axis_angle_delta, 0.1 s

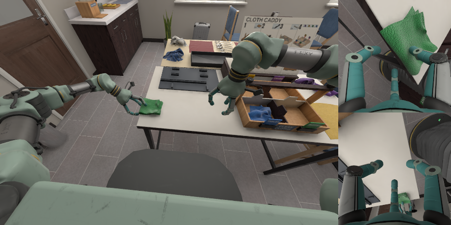R 462 -198 140, 0 0 -100, -63 77 0, 59, tips 0 -38 147, 33 19 147, -32 18 147. L 541 222 -7, -1 -67 -74, -1 -74 67, 71, tips 0 44 146, 37 -21 147, -38 -22 147. Base. Head 5 52. Camera 101 7 531, 61 5 -79, 9 -100 0

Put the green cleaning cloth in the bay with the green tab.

right position: 0.0 0.0 0.0; gripper: 6.0; thumb: 0.0 0.0 0.0; index: -0.1 -0.1 0.0; middle: 0.0 0.0 0.0
left position: 0.0 0.0 -0.6; rotation: 0.36 0.64 0.68 0.1; gripper: 7.2; thumb: 0.0 0.0 0.0; index: 0.0 0.0 0.0; middle: -0.1 0.0 0.0
base: 0.0 0.0 0.0
